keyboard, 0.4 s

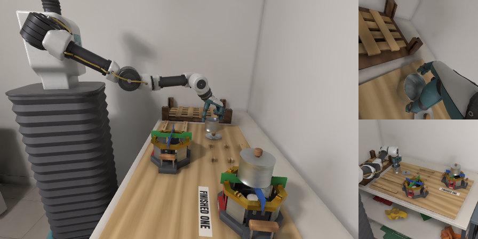R 177 319 885, -1 100 0, 91 1 42, 90, tips 15 -5 124, 24 99 125, 7 99 125, -10 40 66, -22 39 60. Base. Camera 391, 0 35 94, 100 -1 0

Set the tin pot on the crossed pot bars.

> f10
